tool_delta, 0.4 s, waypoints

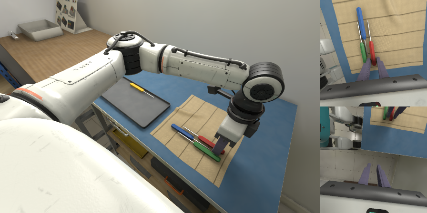R 335 294 15, 0 100 1, 65 0 76, 24. L 192 411 213, 0 100 0, 65 0 76, 23. Base. Camera 1232, 0 72 70, 100 0 0

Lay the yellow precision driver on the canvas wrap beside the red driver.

R500500500501499501500 L537503438500500500525 B500500500
